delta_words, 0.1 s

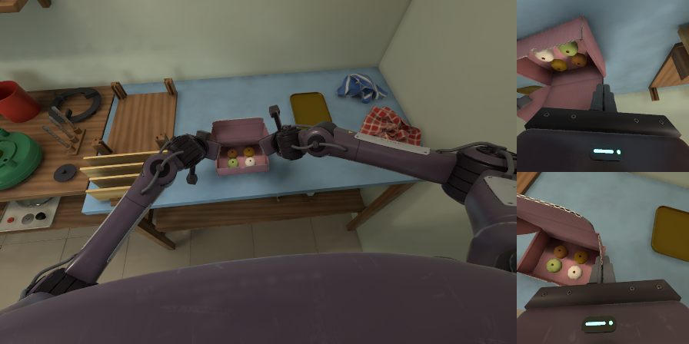R 37 611 477, -23 73 64, 89 -11 45, 1. L -157 610 457, 9 73 68, -96 -11 24, 1. Base. Camera 718, 0 87 50, 100 0 0

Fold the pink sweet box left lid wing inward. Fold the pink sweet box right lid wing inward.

R left 9 down 2 near 4 cw 11 tipleft 4 close 1 L right 10 down 2 near 1 tipaway 1 ccw 11 tipright 3 close 1 B500500500
